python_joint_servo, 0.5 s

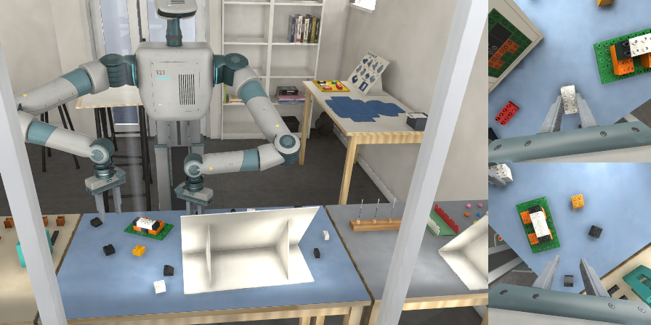R joints 76 53 -106 128 -114 74 -141, 437 -254 86, 0 0 -100, 64 -77 0, 52. L joints 60 25 -95 114 57 -85 59, 440 53 17, 0 0 -100, -55 -84 0, 31. Torso joints 809. Base. Camera 1714 17 934, -88 15 -45, 15 99 3
right.servo_j([1.333, 0.927, -1.846, 2.228, -1.983, 1.299, -2.462])
right.gripper.move(0.052)
left.servo_j([1.048, 0.431, -1.662, 1.989, 1.001, -1.492, 1.027])
left.gripper.move(0.031)
torso.move(0.809)
base.move(0.000, 0.000, 0.000)

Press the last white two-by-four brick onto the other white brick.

right.servo_j([1.279, 1.134, -1.851, 2.360, -2.066, 1.291, -2.120])
left.servo_j([1.112, 0.420, -1.652, 2.038, 1.069, -1.527, 0.940])
left.gripper.move(0.001)
